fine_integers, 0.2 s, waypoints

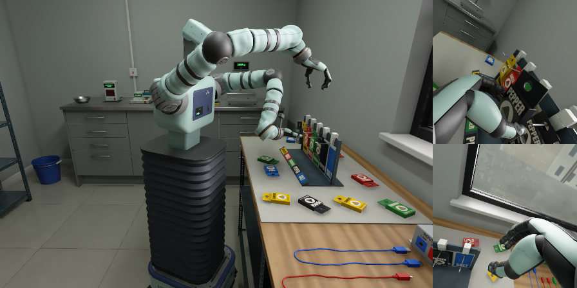R 566 10 432, 2 34 -94, 100 0 2, 34, tips 12 16 104, 18 63 105, 3 63 105. L 502 158 186, 89 39 -22, 43 -87 23, 51, tips 13 -6 104, 17 -69 105, 4 -70 105. Base. Camera 650 -1030 538, -41 85 -33, 90 43 0
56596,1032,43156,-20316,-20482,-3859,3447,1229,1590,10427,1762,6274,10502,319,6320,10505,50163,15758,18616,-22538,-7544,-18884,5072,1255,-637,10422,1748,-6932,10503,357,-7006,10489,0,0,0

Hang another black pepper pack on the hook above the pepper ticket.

56570,1030,43120,-20321,-20492,-3865,3448,1243,1563,10429,1756,6235,10497,323,6328,10501,50909,14602,15539,-22439,-5882,-18063,3565,1380,-1946,10321,1754,-6068,10425,372,-6579,10443,10,-8,4
